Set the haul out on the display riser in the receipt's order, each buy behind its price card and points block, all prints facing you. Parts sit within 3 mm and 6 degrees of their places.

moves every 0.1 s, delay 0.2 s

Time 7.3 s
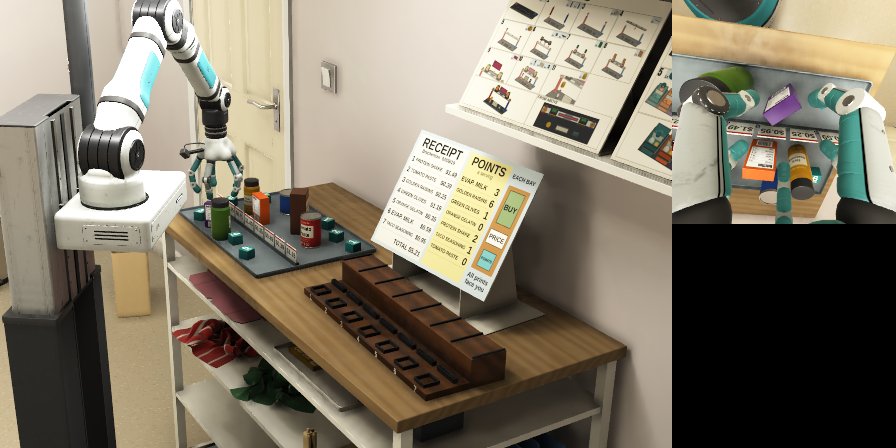C522 R416726891500600500529500596096t500444646i553483646m533545646r467545646l447483646e396597815

R498504497
R500501499
hold
R500499499
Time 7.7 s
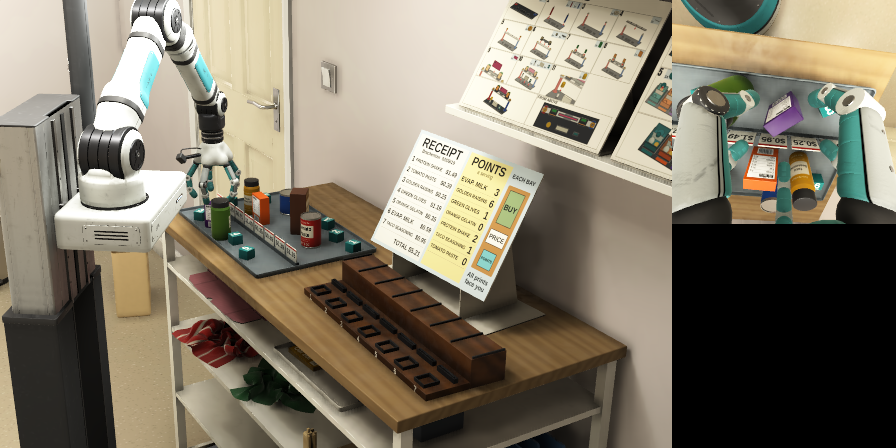C522 R415728890500600500530500595096t500444646i553483646m533545646r467545646l447483646e396597816

Rt500502500i498501500m499499500r501499500l502500500
R499504498500501500500t500505500i495502500m497496500r503496500l505501500
R498509498t500509500i492503500m495493500r505493500l508503500
R498512498500501499500t500511500i490503500m493491500r507491500l510504500
R499514499t500511500i489503500m493490500r507490500l511504500
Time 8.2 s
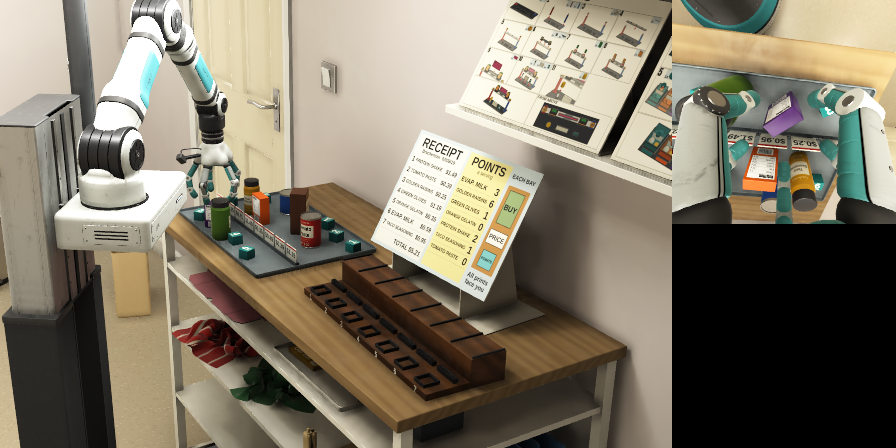C522 R415730890500600500531500595091t500447646i550484646m532543646r468543646l450483646e396598816

R500513498t500511500i489503500m493490500r507490500l511503500
R501509499t500511500i489504500m493490500r507490500l511503500
Rt500511500i489504500m493491500r507490500l511503500
Rt500512500i489504500m493491500r507490500l511504500
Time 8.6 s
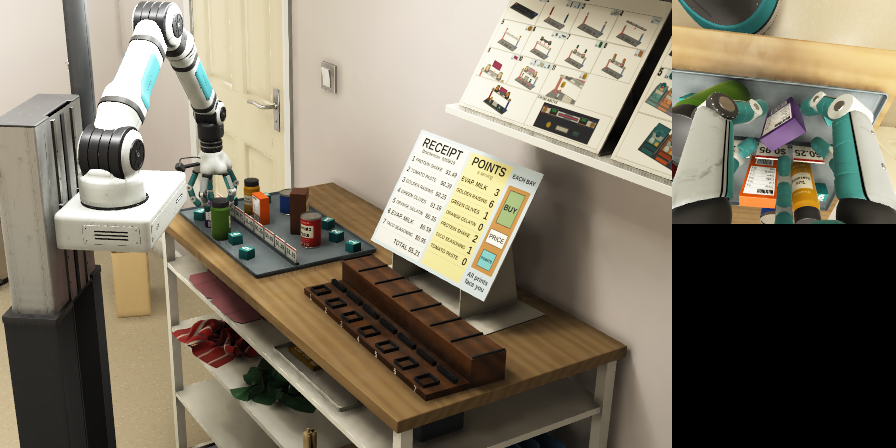C522 R415736890501600500531500595064t500460646i538487647m524532647r476533647l462488646e396601819

Rt500512500i488504500m493490500r507490500l511504500
Rt500512500i500499499m493490500r507490500l499500500
Rt500511500m493490500r507490500
Rt500503499i492501497m498498498r502498498l508501497
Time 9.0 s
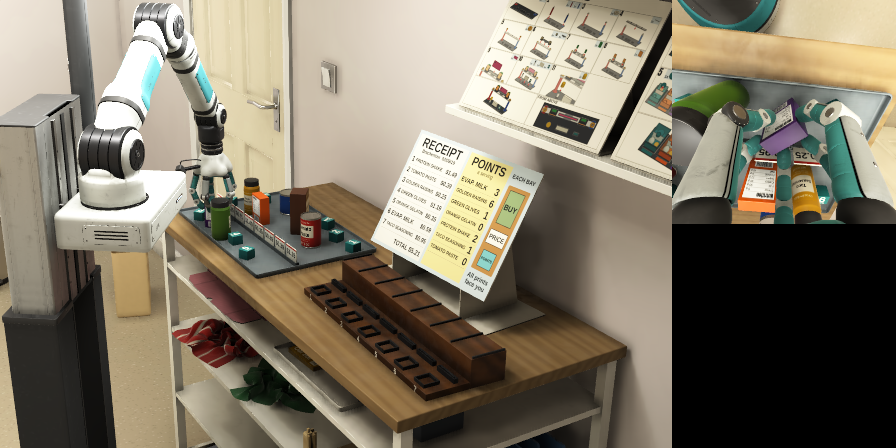C522 R415736890501600500531500595037t500475647i532491648m516522647r484522647l468491648e396601819

R500500499t500504496i482505494m495493494r505493494l518505494
Rt500511492i472509489m490486488r510486488l527508488
Rt500515490i468510484m487481486r513481486l531509484
Rm489483488r511483488l531509484
